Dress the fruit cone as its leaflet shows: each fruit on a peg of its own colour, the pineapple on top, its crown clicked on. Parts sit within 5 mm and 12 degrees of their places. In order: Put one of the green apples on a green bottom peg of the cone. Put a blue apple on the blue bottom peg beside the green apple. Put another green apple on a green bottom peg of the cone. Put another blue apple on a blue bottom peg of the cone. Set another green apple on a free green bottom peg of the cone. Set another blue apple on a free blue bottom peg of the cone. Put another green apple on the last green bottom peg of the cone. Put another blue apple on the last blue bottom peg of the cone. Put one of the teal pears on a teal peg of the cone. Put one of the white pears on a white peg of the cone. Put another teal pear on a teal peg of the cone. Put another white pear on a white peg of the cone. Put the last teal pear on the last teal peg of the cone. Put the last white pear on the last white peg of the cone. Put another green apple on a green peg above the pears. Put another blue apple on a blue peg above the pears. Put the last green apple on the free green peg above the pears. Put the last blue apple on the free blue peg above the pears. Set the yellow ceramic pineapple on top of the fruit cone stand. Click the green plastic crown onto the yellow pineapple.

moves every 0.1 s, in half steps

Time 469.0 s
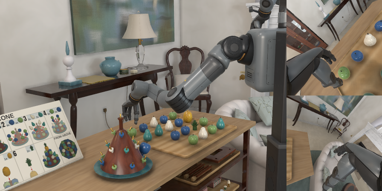C513 R655533725501600500496500600096t517487622i529606623m506607625r482607621e735520674 L480636690498600498555500416062t517493624i527414625m506414625r487460566e535584591

L501534502
L502516499
L502508499
L500504500500500500500
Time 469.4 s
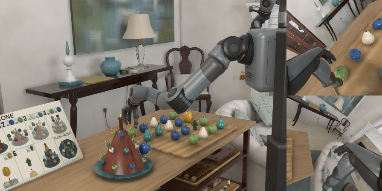C513 R655533724501600500495500600096t517487622i529606623m506607625r482607621e735520675 L480640690500600499553500415062t517493624i527414625m506414625r487460566e535585592

hold
hold
L502528499t500498500i500503500m500503500
L502552501t500496500i500505500m500505500
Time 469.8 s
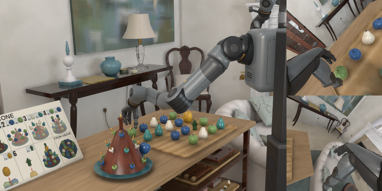C513 R655533724501600500495500600096t517487622i529606623m506607625r482607621e735520675 L480643691500600499553500415061t517493624i527415625m506414625r487460566e536585593

L502554501m500505500
L500542500t500496500i500505500m500505500
L498522501t500496500i500505500m500505500
L500508500t500496500i500505500m500505500
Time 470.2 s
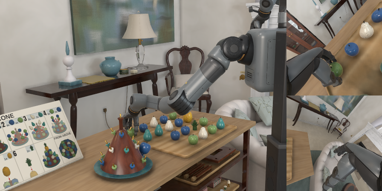C513 R655533725501600500495500600096t517487622i529606623m506607625r482607621e735520675 L480651691500600499553499415050t517488624i526421625m506421625r487460566e537587595

Lt500496500i500505500m500505500
Lt500496500i500505500m500501500
Lt500500499i500501500m500501500
Lt501494499i500502499m500503499
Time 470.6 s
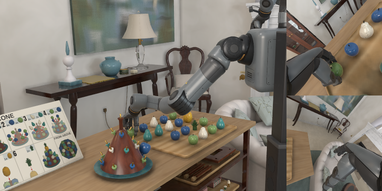C513 R655533725501600500495500600096t517487622i529606623m506607625r482607621e735520675 L480651691500600499553499415046t517487624i526425625m506423625r487460566e538588595

Lt501487498i500505499m500507498r500500497
Lt501483498i499507499m500508498
Lr500500497
Lt501484498i499509499m500509498r500500497
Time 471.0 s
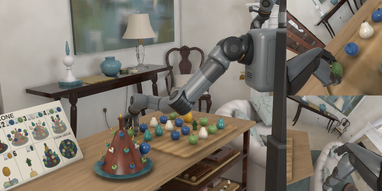C513 R655533725501600500496500600096t517487622i529606623m506607625r482607621e735520675 L480651691500600499553499415043t517485623i526425625m506424625r487460563e538588595

L501498498r500500497
L503478489500502500500r500500497
L506458476499504502500r500500497
L516454444500510506500
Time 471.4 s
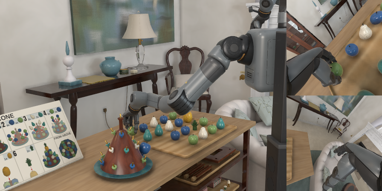C513 R655533725501600500496500600096t517487622i529606623m506607625r482607621e735520675 L481646688499600499552500414043t516485623i526426625m506425625r487460560e537586591

L525462415498516509500
L530468401499520511500r500499498
L530470401499520511500
L528472402499520511500
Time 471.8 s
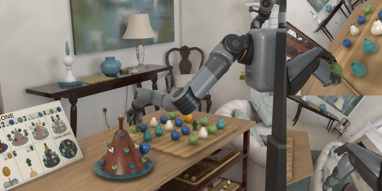C513 R655533724501600500495500600096t517487622i529606623m506607625r482607621e735520675 L486638668491600499540503408043t516485623i526426625m506425625r487459557e540579568

L528472402499520511500r500498499
L530472401496520509500
L530470401496520509500e544436416
L528470400499520511500e567458425
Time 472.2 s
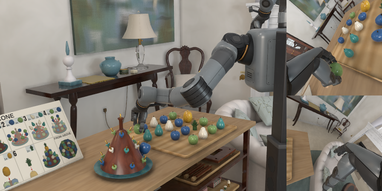C513 R655533725501600500495500600096t517487622i529606623m506607625r482607621e735520675 L490631649483599500527504404043t516485623i526426625m506425625r486457556e548566548

L528470400499518511500e584474433
L528470400499518511500e591482445
L528472400497520511500e598486454
L528472400497520511500e606504470
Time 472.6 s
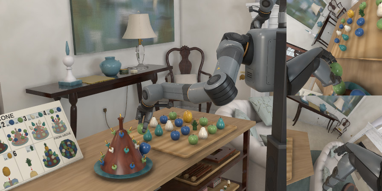C513 R655533725501600500496500600096t517487622i529606623m506607625r482607621e735520675 L496623625473596502511505401043t516485623i526426625m506425625r486457556e568563535

L528472400498520509500e612522487
L528472400498520509500e608528501
L527476398497520511500e595520508
L527488398497522513500e582514512
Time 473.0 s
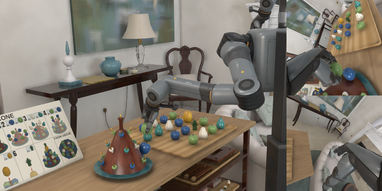C513 R655533724501600500496500600096t517487622i529606623m506607625r482607621e735520675 L502616603466594505496504400043t516485623i526426625m506425625r486457556e591568534

L526506400497524513500e565508512
L518542417497526513500
L508574442497528513500e514504505
L503576470499520511500e498500501
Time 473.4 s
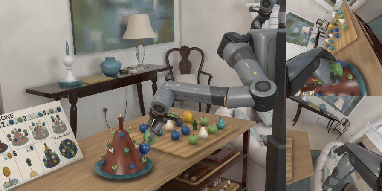C513 R656533724501600500495500600096t517487622i529606623m506607625r482607621e735520675 L506623585457590511476501403043t516485623i526426625m506425625r486457556e601570536

L499556490500512506500e493496496
L499532498499506502500
L500514500
hold
